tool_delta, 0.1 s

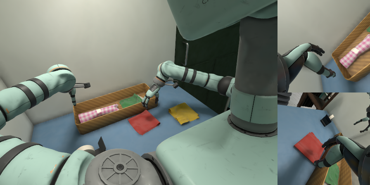R 27 495 615, -7 100 7, -85 -2 -53, 50, tips 13 8 105, 17 71 105, 3 70 105. L -333 368 543, -15 98 12, 42 17 -89, 68, tips 13 1 105, 18 -80 105, 3 -80 105. Base. Camera 1370, -5 56 83, 100 8 0

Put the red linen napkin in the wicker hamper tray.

R507501519501502500500t500500500i500500500m500500500 L500500500500500500501t500500500i500500500m500500501 B500500500
